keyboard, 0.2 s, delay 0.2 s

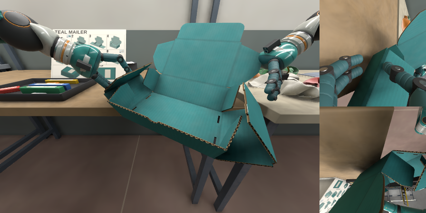R 238 96 328, -76 65 -3, 4 0 -100, 126, tips 0 -102 126, 12 103 128, -12 103 129. L -117 88 369, 76 52 39, 56 -83 -1, 33, tips 0 26 145, 12 -24 147, -12 -25 146. Base. Head 0 28. Camera 963, 0 47 88, 100 0 0

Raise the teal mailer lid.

L> f7 z13 thumb 0 4 0 index 0 -1 0 middle 0 -2 0
